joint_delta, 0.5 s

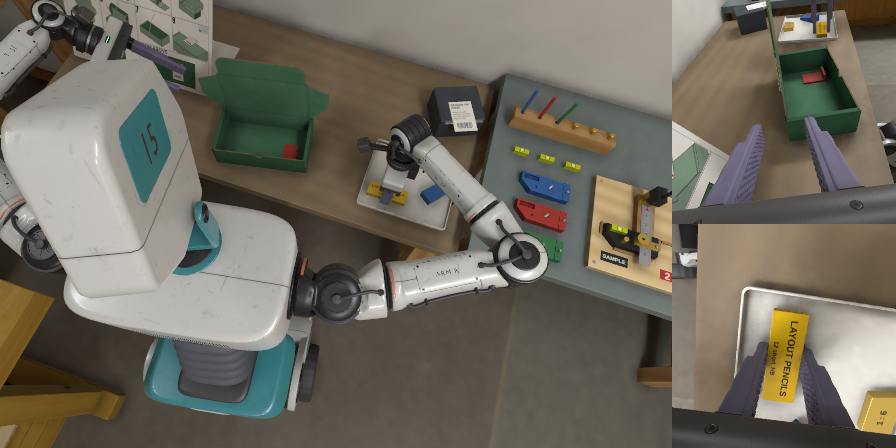R joints 113 75 -109 121 -83 89 -35, 369 -333 17, 0 0 -100, 99 -16 0, 35. L joints 102 61 -101 79 -26 74 -80, 513 210 147, 2 -86 -50, -100 -2 0, 46. Torso joints 217. Base. Camera -96 -227 929, 37 1 -93, 15 -99 5

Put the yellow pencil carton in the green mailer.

R552480562472573588503499 B500500500
